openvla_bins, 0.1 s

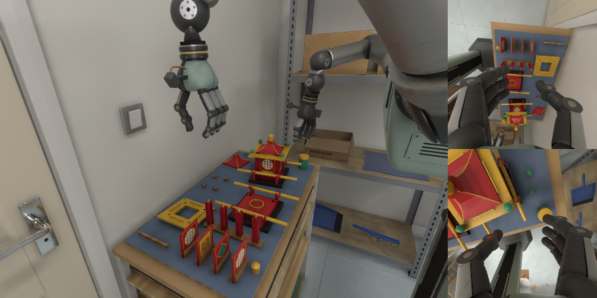R 341 -59 1023, -9 89 44, 69 -26 68, 69, tips 0 -44 145, 23 43 147, 0 43 147, -23 42 147. L -56 -53 542, 4 92 39, -86 -16 48, 45, tips 0 32 145, 23 -30 147, 0 -30 147, -23 -30 147. Base. Camera 556, -5 -92 -39

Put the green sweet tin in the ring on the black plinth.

137 135 142 131 130 128 142 128 128 128 128 128 128 128 128 128 128 128 128 128 128 128 128 128 128 92 128 128 128 128 128 128 128 128 128 128 128 128 128 128 128
